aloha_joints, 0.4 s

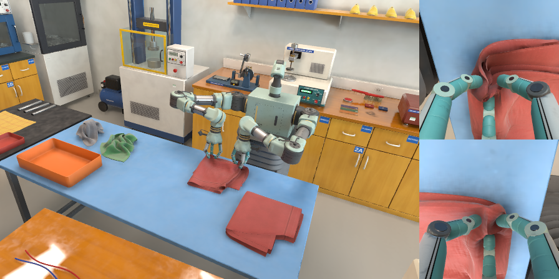R joints 98 55 -98 142 -128 103 85, 351 -226 43, 13 0 -99, -86 50 -11, 25, tips 0 -21 147, 18 10 147, -17 10 147. L joints 85 4 -83 119 -142 125 100, 349 -55 44, 11 0 -99, 85 51 10, 25, tips 0 22 147, 17 -10 147, -17 -10 147. Torso joints 248. Base. Camera 1620 341 940, -79 -37 -50, -45 89 5
[1.477, 0.063, -1.455, 2.070, -2.481, 2.189, 1.746, 0.17, 0.000, 0.022, 0.147, 0.017, -0.010, 0.147, -0.017, -0.010, 0.147, 1.705, 0.959, -1.709, 2.486, -2.243, 1.802, 1.488, 0.18, 0.000, -0.021, 0.147, 0.018, 0.010, 0.147, -0.017, 0.010, 0.147, 0.248, 0.000, 0.000, 0.000]

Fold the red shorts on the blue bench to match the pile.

[1.490, 0.079, -1.442, 2.086, -2.467, 2.197, 1.743, 0.31, 0.000, 0.029, 0.147, 0.028, -0.017, 0.147, -0.028, -0.016, 0.147, 1.723, 0.982, -1.702, 2.483, -2.222, 1.808, 1.456, 0.28, 0.000, -0.028, 0.146, 0.024, 0.014, 0.147, -0.026, 0.014, 0.147, 0.248, 0.000, 0.000, 0.000]
